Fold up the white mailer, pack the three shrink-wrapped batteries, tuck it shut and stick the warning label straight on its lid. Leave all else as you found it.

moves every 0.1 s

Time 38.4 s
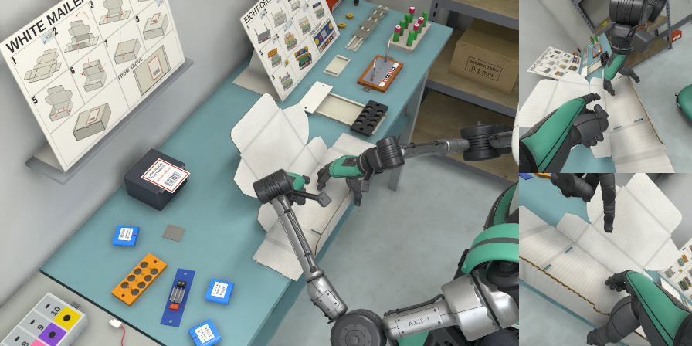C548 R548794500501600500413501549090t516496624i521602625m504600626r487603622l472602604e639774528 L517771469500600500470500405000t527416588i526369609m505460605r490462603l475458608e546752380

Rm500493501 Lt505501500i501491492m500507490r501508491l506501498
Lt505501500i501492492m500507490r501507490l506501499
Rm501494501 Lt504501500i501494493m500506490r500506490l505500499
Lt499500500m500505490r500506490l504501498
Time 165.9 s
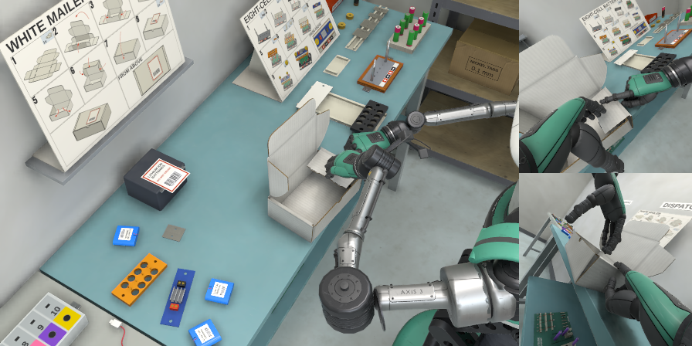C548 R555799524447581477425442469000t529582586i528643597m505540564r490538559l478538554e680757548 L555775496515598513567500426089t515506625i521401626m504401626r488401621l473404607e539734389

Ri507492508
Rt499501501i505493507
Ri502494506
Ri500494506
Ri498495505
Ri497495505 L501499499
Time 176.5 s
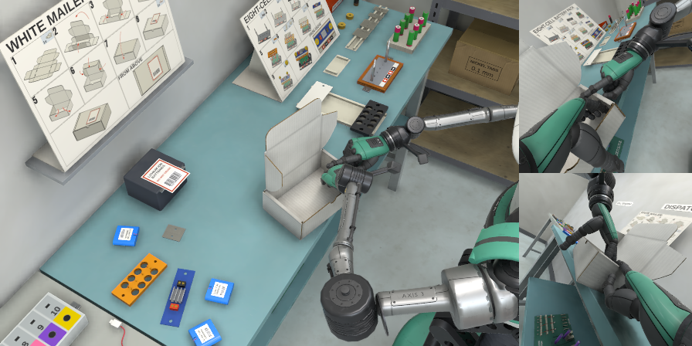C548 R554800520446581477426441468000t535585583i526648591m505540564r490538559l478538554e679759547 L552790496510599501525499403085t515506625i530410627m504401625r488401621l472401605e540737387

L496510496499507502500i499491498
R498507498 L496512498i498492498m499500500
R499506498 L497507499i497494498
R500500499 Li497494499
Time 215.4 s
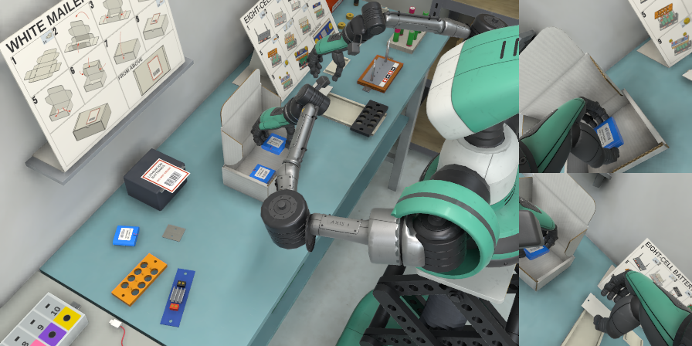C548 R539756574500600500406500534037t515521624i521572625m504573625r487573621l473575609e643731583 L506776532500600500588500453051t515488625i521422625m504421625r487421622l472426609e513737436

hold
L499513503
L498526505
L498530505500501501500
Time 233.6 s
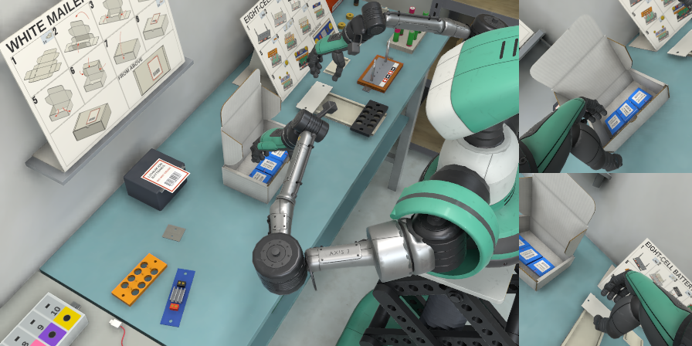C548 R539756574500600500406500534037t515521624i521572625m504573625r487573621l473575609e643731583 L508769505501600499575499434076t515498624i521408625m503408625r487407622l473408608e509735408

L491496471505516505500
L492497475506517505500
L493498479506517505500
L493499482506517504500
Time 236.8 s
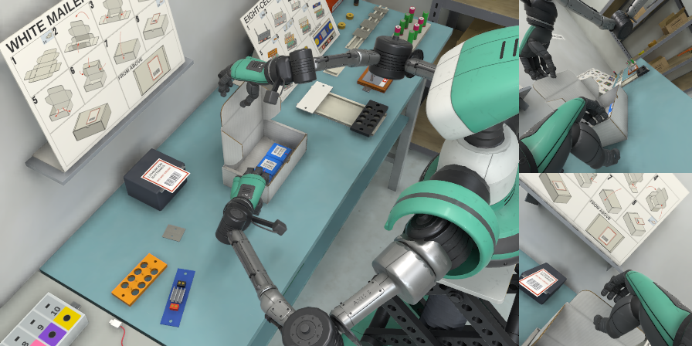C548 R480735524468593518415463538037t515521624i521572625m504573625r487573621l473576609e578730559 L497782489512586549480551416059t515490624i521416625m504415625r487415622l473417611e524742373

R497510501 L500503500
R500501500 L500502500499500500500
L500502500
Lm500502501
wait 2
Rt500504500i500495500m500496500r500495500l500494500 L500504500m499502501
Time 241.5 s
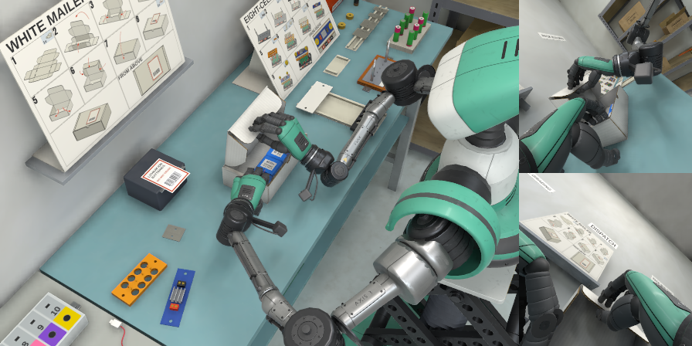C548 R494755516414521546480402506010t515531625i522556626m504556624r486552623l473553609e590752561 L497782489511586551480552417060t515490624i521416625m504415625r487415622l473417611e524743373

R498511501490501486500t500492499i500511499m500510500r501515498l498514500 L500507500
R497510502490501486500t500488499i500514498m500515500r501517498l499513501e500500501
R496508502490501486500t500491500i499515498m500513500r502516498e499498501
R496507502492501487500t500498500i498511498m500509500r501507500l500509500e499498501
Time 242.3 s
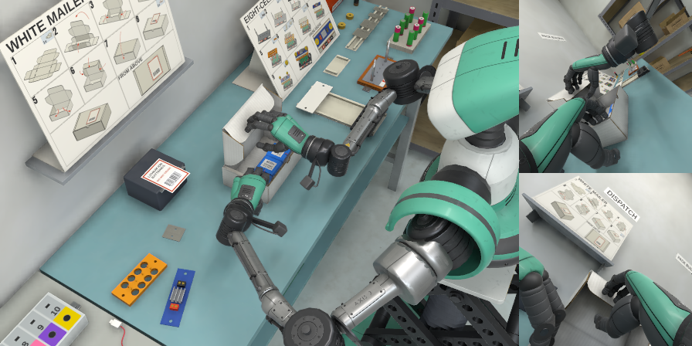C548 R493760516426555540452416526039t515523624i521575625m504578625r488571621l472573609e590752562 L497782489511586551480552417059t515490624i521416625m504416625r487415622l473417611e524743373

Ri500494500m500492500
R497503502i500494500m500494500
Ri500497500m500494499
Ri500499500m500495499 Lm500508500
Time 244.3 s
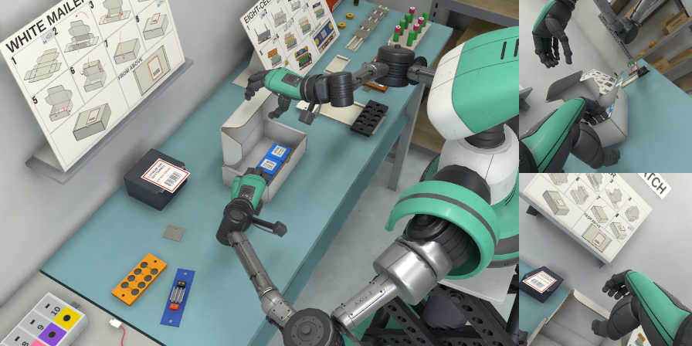C548 R496731516458588523423452542053t515513625i521581626m504581625r488581621l472583609e580737559 L497781489511585551480552417059t515490624i521416625m504416626r487415622l473416611e524743373

R478492512491500484500 Lm500508499
R478499512491500484500
R478505511492500484500
R478511511492500485500e491485490
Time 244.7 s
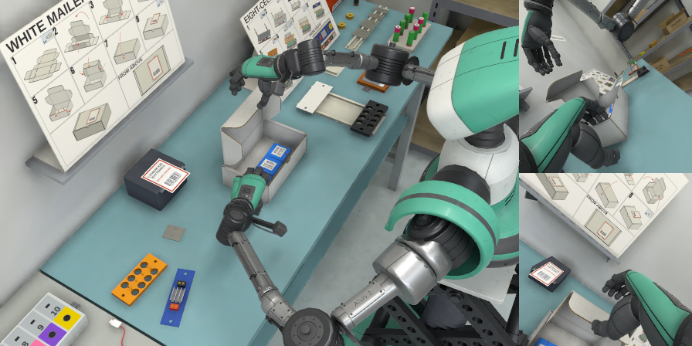C548 R488730521481598511414478546053t515513625i521581626m504581625r488581621l472583609e574732554 L497782489511586551480552417059t515490624i521416625m504416625r487415622l473416611e524743373

R480515511492500486500e493483493
R488510508495501492500e496488497
R495505503498500497500 Lm500507500
R499500501500500500500
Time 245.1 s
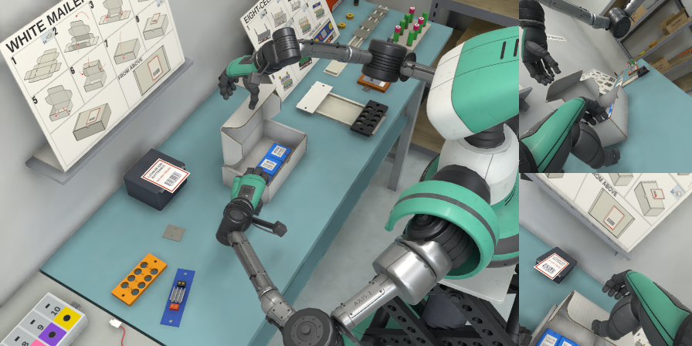C548 R484735523494600503412494547053t515513625i521581626m504581625r488581621l472583609e572727552 L497782489511585551480552417059t515490624i521416625m504416625r487415622l473416611e524743373

hold
R499501501500500499500
R495507502497500494500e498493497
R492511504494500490500e495488493
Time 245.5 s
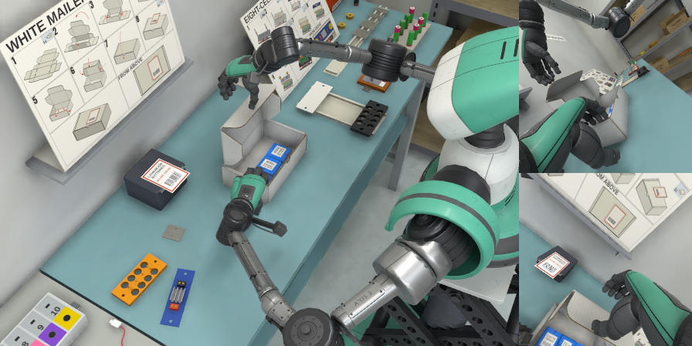C548 R484735523496600503412495547053t515513625i521581626m504581625r488581621l472583609e572726551 L497782489511586551480552417059t515490624i521416625m504416625r487415622l473416611e524743373

R492513505495500491500e496492494 Lm499508501
R494513503
R498514501499500499500
R501514500
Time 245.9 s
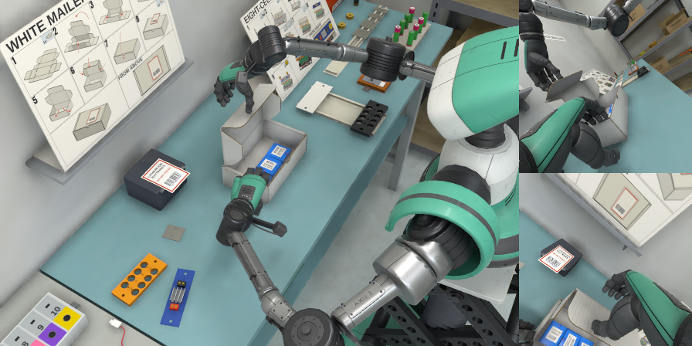C548 R482741524506600497412507547053t515513625i521581626m504581625r488581621l472583609e571725550 L497782488511585551480552417059t515490624i521416625m504416626r487415622l473416611e524743373

R503514499 Lm500508500
R505515498
R505514498t500500499
R504514498
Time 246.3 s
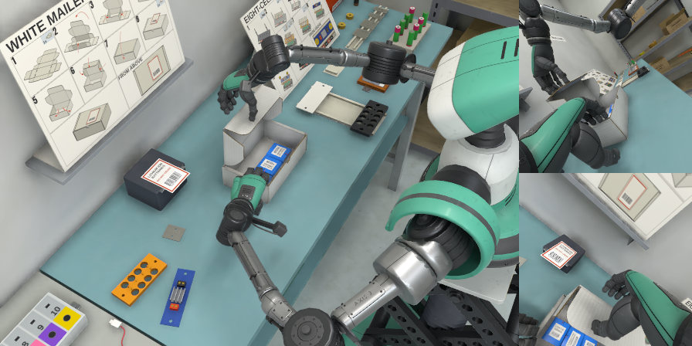C548 R484746523506600496412507547053t515513625i521581626m504581625r488581621l472583609e572729552 L497781489511585551479552417059t515490624i521416625m504416626r487415622l473416611e524743373

R502513499
R502512499
R502512499 Lm500508499
R503513498
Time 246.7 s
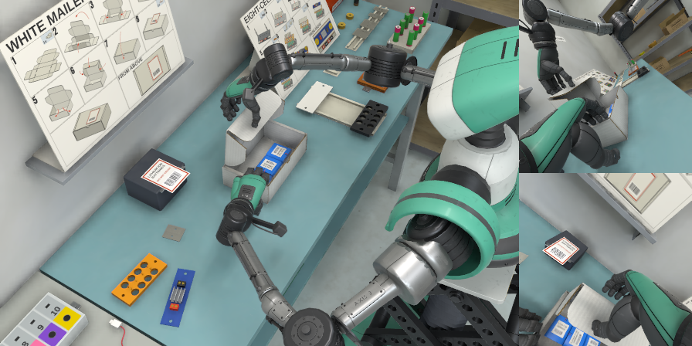C548 R485751522506600496412507547053t515513624i521581626m504581625r488581621l472583609e573732553 L497782489511585551480552417059t515490624i521416625m504416626r487415622l473416611e524743373

R507514497
R511516495t500500501
R514518493
R515519492t499500501
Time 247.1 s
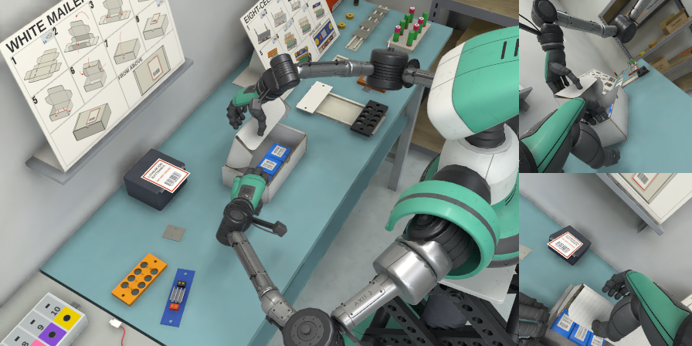C548 R490757520506600496412507547053t515513624i521581626m504581625r488581621l472583609e576736555 L497782489511586551480552417059t515490624i521416625m504416625r487415622l473416611e524743373

R513519493501500500500
R511518494501500501500e508508506 Lm500508500
R510517495502500503500
R509516495503500505500t500501500r500498500l500498500
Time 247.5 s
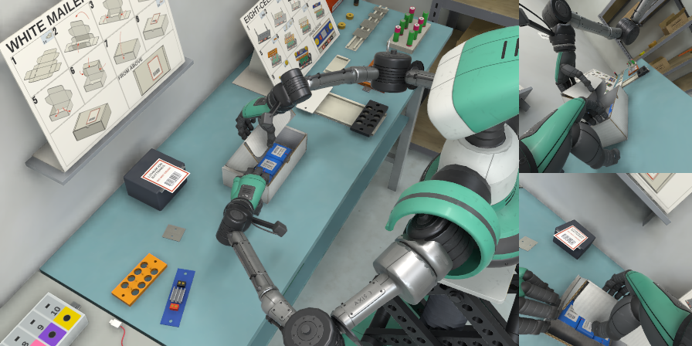C548 R495763517503600498412503547056t514511625i521582625m504581625r488581621l472583609e579740557 L497782489511586551480552417059t515490624i521416625m504416625r487415622l473416611e524742373

R508516496505500508500t501507500i500497500m500499501r500495500l500495500
R507514497506500511500t501510499i500496500m500498500
R504511498504500507500i500497500
Rr500499500
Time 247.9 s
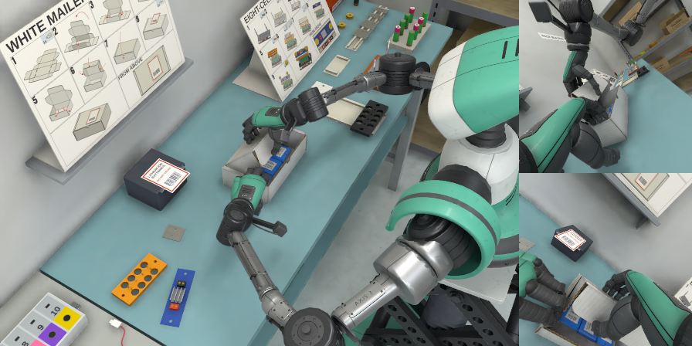C548 R497766516489599506413488547054t515512625i521581625m504581625r488579621l473579609e584744560 L497782489511586551480552417059t515490624i521416625m504416625r487415622l473416611e524743373

Rt500506499i500497500
R499504501499500499500
Lm500508501
hold
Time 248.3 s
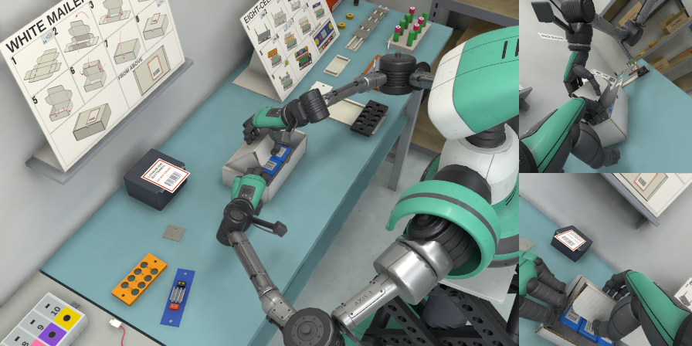C548 R497767516488599506413487547052t515513624i521580625m504581625r488579621l473578609e584744560 L497782489511586551480552417059t515490624i521416625m504416625r487415622l473416611e524743373

R499505500t500503500i500498500 L500506499
R501508499501500502500t500501500i500499500m500500501 L499501498l499497499
R504510498503500505500 L497495496
R505511498503500506500t500501500i500501500 L496490494
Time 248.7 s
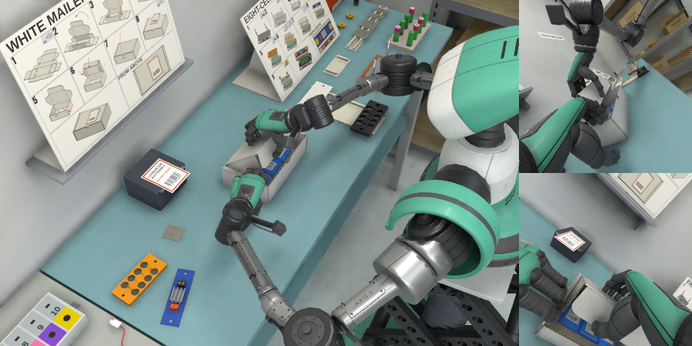C548 R498768515483598509414480547054t515511624i521580625m504581625r488578621l473578609e585745561 L497780487511586549480551416056t515490624i521416625m504422626r487415622l473417611e524742372

R504511498503500504500 L495487492m500501499
R504511499502500502500t500502500 L494487491498498500500m500494499
R503511499501500501500t500506500i500499501m500499500 L493488491497495500500m500493499
R503510499t500509500i500498501m500498500 L492489490495492501500
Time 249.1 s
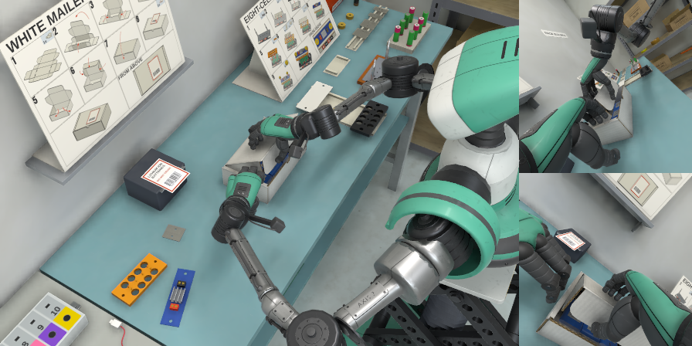C548 R500771514477597512415474546056t515510624i521580625m504582625r488578621l473578609e587747562 L494775483509588547484548414058t515490624i521416625m504418625r487415622l473417611e525738370

R503510499t500510499i500498500 L491490489494490501500
R503509499498501497500m500497500 L490491488492488500500
R503509499i500498500 L490493489492488500500
R502507500499500497500t500505500m500497500 L493495494495492500500
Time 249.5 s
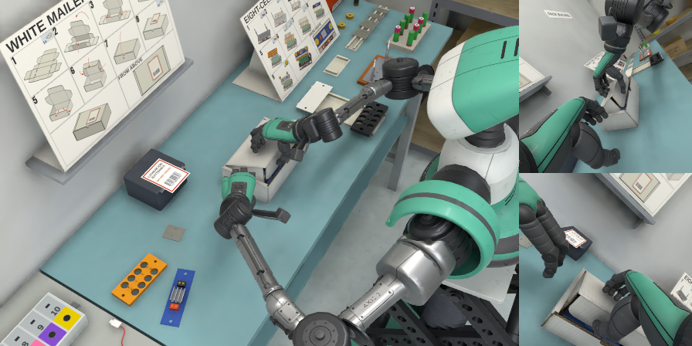C548 R501773514479597511415476546053t514514624i521580625m504583625r488578621l473578609e588749561 L490771478501592538498538408059t515490624i521416625m504416625r487415622l473417611e527732365

R501505500t501503500
Rt501502500i500499500m500497500
Rt500502500
Rt500504500
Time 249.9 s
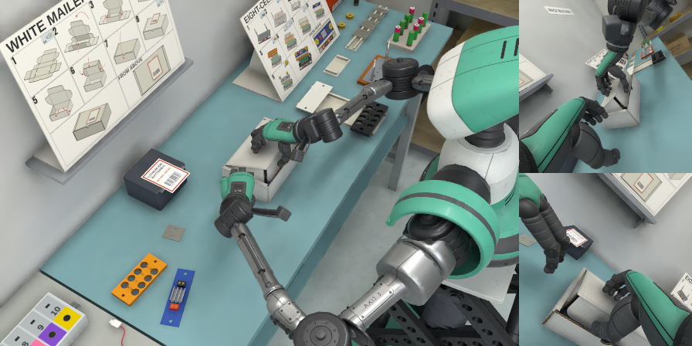C548 R501773514479597511414476546056t515511624i521581625m504583625r488578621l473578609e588749561 L490771478501593538499538407059t515490624i521416625m504416625r487415622l473417611e527732365

Rt500507500i500498500
Rt500509499
L499501501
Ri500497500
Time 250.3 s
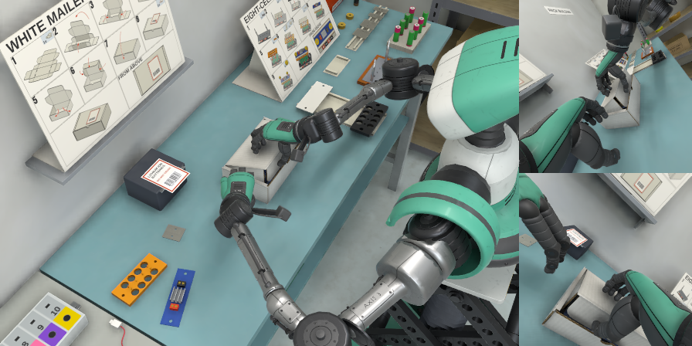C548 R501773513479597511414477546055t515512624i521581625m504584625r488578621l473578609e588749561 L490771478501593538499538407059t515490624i521416625m504416625r487415622l473417611e527732365

Rm500496500
Rt500507500
hold
R501503500497500495500t500503500i500498500m500498500 L497499501502496501500t500494500i500506500m500505500r500505500l500498498
R503503499495500490500t500500499i500501500m500500501 L492497501505490501500t500488500i500512500m500511500r500511500l500504498
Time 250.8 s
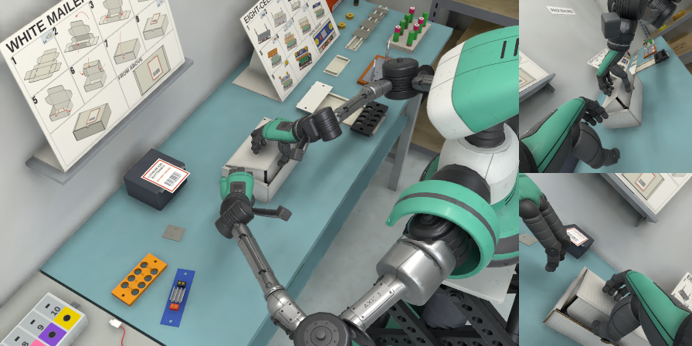C548 R502774513481598510414479546055t515512625i521581625m504584625r488578621l473578609e588749561 L489771479499592539501539408057t515489624i521417625m504417625r487416622l473417611e527732365

R504503498493500487500t500499500m500501500r500501500l500501500e494496497 L489496502507485501500t500488500i500512500m500512500r500512500
R503503499492500485500t500499500i500501500m500501500r500502500l500502500e493495497 L487496502508484501500t500497500i500501500m500500501r500506500l499506498
R503503499492500485500t500497500i500501500m500500499r500503500l500503500 L488496502508484502500t500491499i500504500m500501500r500505500l499506499
R502504499493500487500i500501500r500503500l500503500 L488495502508483502500t500498500m500503500l500501500
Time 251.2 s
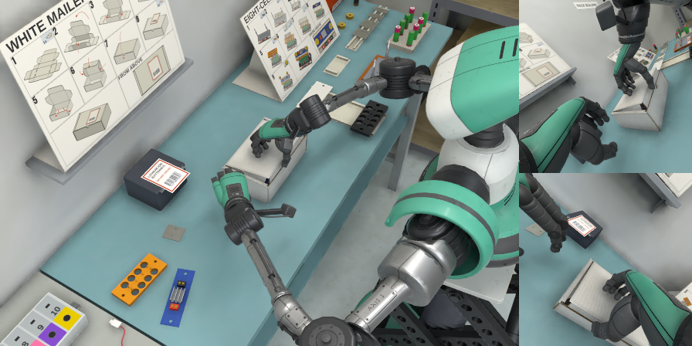C548 R504775512502600499412502547062t515510624i521585625m504588625r488580621l473581609e585747560 L483769480487587548523550416036t515477624i521427625m504425625r487427622l472425609e530730362

R502504499494500490500 L490495503508485503500t500496499i500503500m500504499l500503500
R501504499496500493500 L492496503507489503500t501489498i500507499m500506499
R501504499498500495500 L494497502505491502500t500499500i500501500m500501500
R501506499499500496500i500497500m500499501 L494498503504490502500t500503501i500499501r500499500
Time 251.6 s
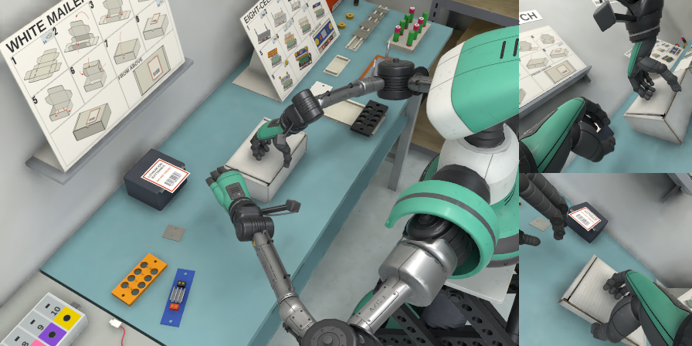C548 R504776512511599494413512547063t515509624i521587625m504587625r488581621l473582609e583747558 L479768481476582552534558426025t516471623i521432625m504430625r487429622l472426609e531731361

R501507500499500497500 L492497504505488503500i500497501
R501508500i500496500m500498500 L490496503506487504500
R501506500 L492497501504491503500
R501506500m500498500 L496499500502496501500r500501500
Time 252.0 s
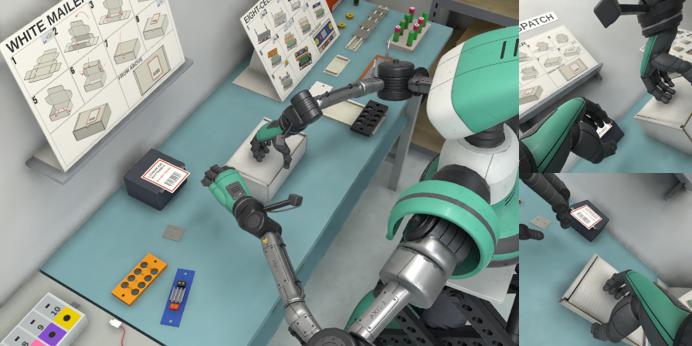C548 R504777512511599493413513547062t515508624i521585625m504586625r488581621l473582609e583748558 L476766482465577553542564435032t515477624i521429626m504429625r487428622l472426609e533739362

R501506500
Rm500498500
R501504500t500504501i500495501m500497501r500497500l500498500 L499500501
R502496500500498499500t500510501i500490501m500492501r500492500l500492500 L495502503502497501500
R503486501501496500500t500513500i500487500m500488500r500488500l500489500 L490503506505494502500
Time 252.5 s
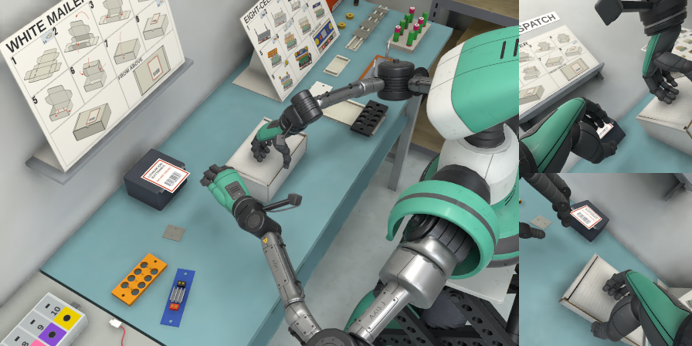C548 R505776512512599494412513546054t515512625i521581626m504582626r488579621l473580609e584748558 L474766483463576554543565438032t515477624i521429626m504429625r487429622l472426609e533741362

R503479504501495502500t500511500i500488500m500488500r500488500l500489500 L488503507506492503500
R503480506501494502500t500511500i500492500m500488500r500496500l500496500 L488503507506492504500
R505484511501492502500t500503500m500495500r500496500l500496500 L489503507506492504500
R506487517501490502500t500504500i500495500m500495500l500498500 L488503507506492504500
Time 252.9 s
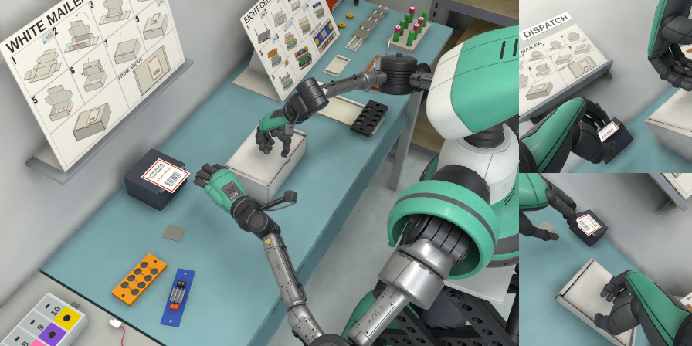C548 R506769515509600497408510538028t515525625i521569626m504568626r488569621l473570609e586745562 L469767485454569556546572449033t515477625i521429626m504429625r487429622l472426609e535755368

R507489526501488502500t500503499i500497499m500498499 L488503507506493504500
R507490533501486502500t501512497i500494498m500496499e526493524 L488503507506493504500
R508491540501484501500t500503500i500498500m500499500 L488503508505492505500
R509492545501483501500t501508498i500496499m500498499 L488503508505492505500
